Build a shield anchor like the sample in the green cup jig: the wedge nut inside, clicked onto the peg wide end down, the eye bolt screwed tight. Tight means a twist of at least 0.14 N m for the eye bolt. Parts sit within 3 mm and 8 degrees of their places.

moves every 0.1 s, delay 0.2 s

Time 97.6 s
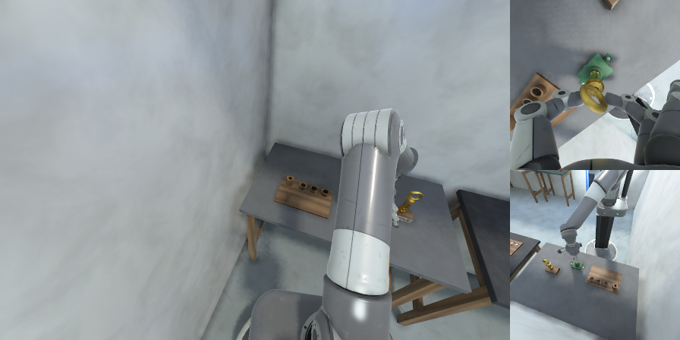C547 R624692378500600500531500405029t500473658i530624657m500526661r470624658e559565332

R502501499500503500500t500503499
Rt500502499m500496498r500500499
Rt500504498i500495504m500493497r500498502
Rt500506498i500493506m500490496r500494505
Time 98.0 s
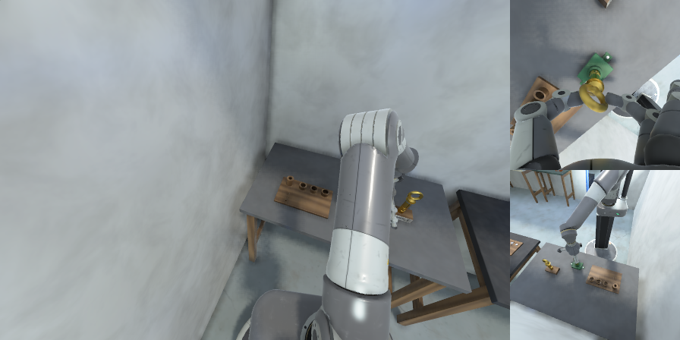C547 R624692378500600501526501404031t500473658i530624657m500527661r470624658e558565332

Rt500507497i500492506m500489495r500493506
R500500500500500500500i500492506m500488495r500491507
Ri500492506r500492506
Ri500492505
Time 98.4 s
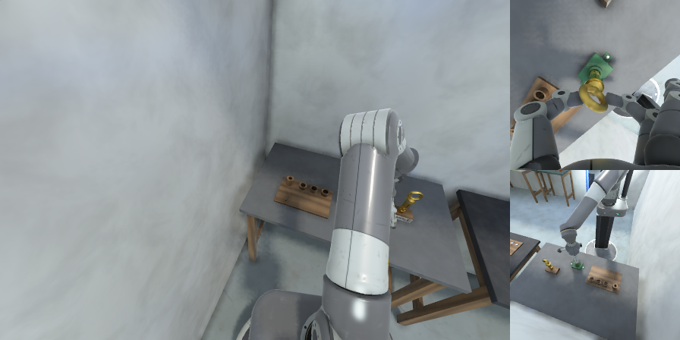C547 R624692378500600501527501404031t500472658i530617663m500526660r470616664e558565332

Ri500492505r500496502
R501500500i500493504
R502500500499498499500t500504497i500499501m500492496r500502498
R503500500499492499500t500498499i500510494m500500498r500511493
